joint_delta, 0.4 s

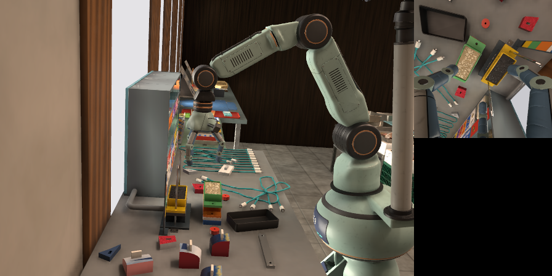R joints -6 16 97 -1 58 5, 470 48 205, 0 0 -100, 100 1 0, 100, tips 0 -58 147, 50 29 147, -50 29 147. Torso joints 245. Base. Camera 468 1254 577, -1 -97 -25, -100 0 7

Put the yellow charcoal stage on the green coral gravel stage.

R498600327501573501501t500500500i500500500m500500500 B500500500
